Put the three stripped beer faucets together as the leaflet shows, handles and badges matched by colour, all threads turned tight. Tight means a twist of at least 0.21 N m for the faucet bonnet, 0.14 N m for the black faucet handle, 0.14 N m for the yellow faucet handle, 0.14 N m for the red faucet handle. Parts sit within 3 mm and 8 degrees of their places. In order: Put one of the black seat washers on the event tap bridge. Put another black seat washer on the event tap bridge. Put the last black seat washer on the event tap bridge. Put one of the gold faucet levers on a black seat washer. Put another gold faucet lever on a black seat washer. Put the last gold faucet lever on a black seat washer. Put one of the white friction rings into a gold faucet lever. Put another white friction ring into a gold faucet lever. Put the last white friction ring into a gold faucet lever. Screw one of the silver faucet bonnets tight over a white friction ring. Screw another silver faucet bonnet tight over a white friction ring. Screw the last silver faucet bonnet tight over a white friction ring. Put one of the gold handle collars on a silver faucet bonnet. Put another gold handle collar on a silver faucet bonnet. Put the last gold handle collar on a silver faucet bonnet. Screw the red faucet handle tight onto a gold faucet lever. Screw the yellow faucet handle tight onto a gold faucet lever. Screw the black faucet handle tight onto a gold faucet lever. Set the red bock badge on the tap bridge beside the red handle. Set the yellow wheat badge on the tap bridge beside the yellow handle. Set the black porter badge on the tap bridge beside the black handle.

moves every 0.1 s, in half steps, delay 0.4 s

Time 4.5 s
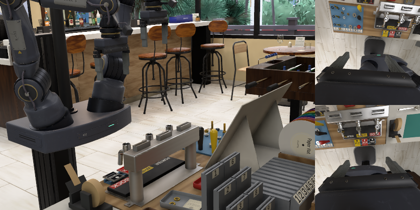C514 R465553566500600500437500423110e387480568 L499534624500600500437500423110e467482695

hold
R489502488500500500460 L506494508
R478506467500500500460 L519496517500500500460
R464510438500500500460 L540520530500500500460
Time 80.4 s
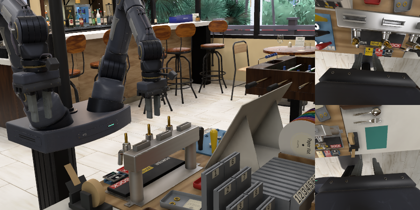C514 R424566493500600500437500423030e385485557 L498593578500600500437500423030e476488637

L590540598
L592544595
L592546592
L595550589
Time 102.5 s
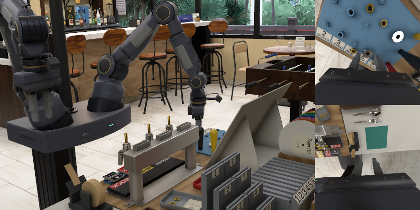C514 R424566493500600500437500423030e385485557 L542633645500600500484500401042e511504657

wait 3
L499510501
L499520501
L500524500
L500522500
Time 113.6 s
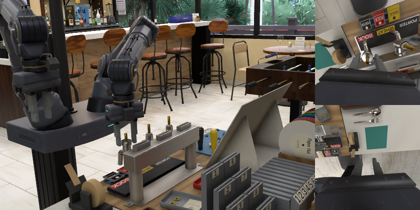C514 R424566493500600500437500423030e385485557 L475602536500600501589500546041e490519609

L499498504499384499500
L499498504499384499500
L500498503500386500500
L500498503500384500500
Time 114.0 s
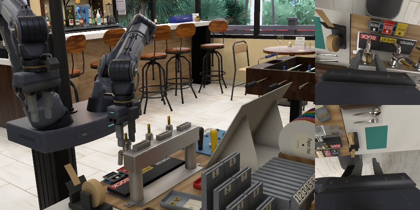C514 R424566493500600500437500423030e385485557 L475601536499600501540500592041e485515609

L499498504500386500500
L499498504500386500500
L500498503500384500500
L500498503500386500500
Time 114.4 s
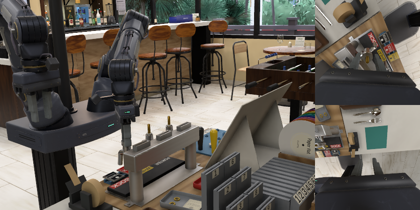C514 R424566493500600500437500423030e385485557 L475601536500600500464500593041e481512609

L499498504500382500500
L497498503500386500500
L499498501500386500500e461498492
L500498503500384500500
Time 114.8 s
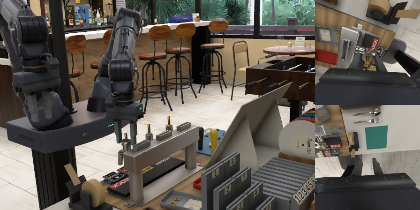C514 R424566493500600500437500423030e385485557 L475601536500600500406500534041e474510608

L500498503500386500500
L500498503499384501500
L500498503499384501500
L500498503500386500500
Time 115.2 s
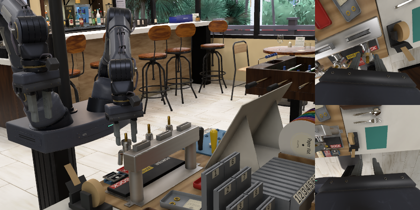C514 R424566493500600500437500423030e385485557 L474601536500600500415500448041e466508606

L499500501500386500500
L499500501500386500500
L500498503500384500500
L502498504500382500500
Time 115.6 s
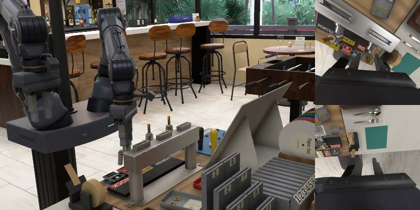C514 R424566493500600500437500423030e385485557 L475601536500600500485500401041e459508605

L499498504500384500500
L500498503500394500460
L500498503500434500460
L500498503500476500460
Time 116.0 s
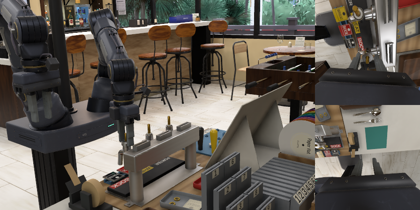C514 R424566493500600500437500423030e385485557 L475601536500600500566500425041e452509604

hold
hold
L500498503499500499468
hold
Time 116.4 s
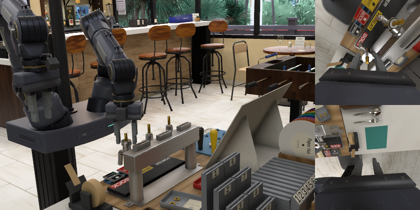C514 R424566493500600500437500423030e385485557 L475601536499600500599501487041e446511602

hold
L500498503500550500500
L500498503500598500500e521494503
L500498503500614500500
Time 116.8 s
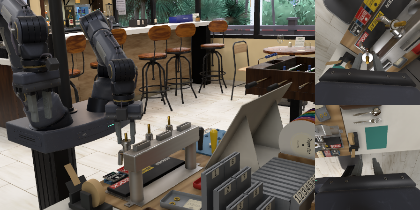C514 R424566493500600500437500423030e385485557 L475601536500600500599500489031e446511602

L500498503500614500500
L500498503500616500500
L500498503500616500500
L499498504500614500500
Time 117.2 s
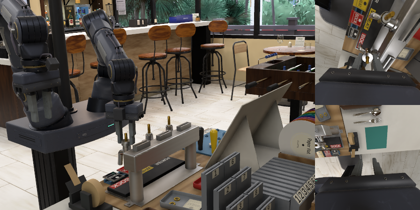C514 R424566493500600500437500423030e385485557 L475601536500600500589500454031e448510603

L499498504500616500500
L499498504499614501500
L499498504500614500500
L499498504500616500500
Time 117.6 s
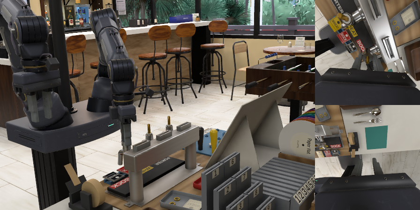C514 R424566493500600500437500423030e385485557 L475601536500600501522500403031e455509604

L499498504500614500500
L499498504500616500500
L499498504501616501500
L499498504500618500500
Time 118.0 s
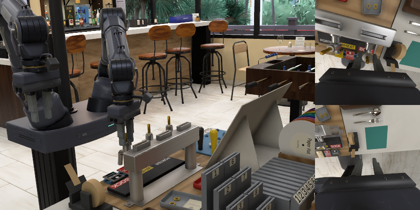C514 R424566492500600500437500423030e385485557 L475601536501600500439501421031e463508606

L499498504500616500500
L499498504500614500500
L500498506500614500500
L500498506500614500500
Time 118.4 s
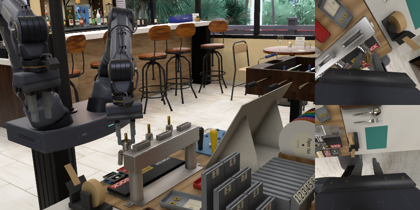C514 R424566493500600500437500423030e385485557 L475601536500600500400500495031e470509607

L502498504500616500500
L502498504500614500500
L500498503500616500500
L500498503500614500500
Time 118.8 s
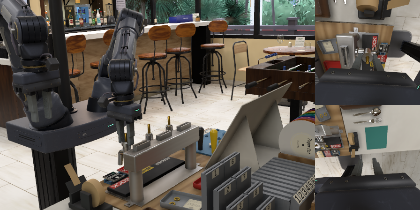C514 R424566492500600500437500423030e385485557 L474601536500600500432500574031e478511608

L500498503500616500500
L500498503500614500500
L500498503499606499511
L500498503499566499500
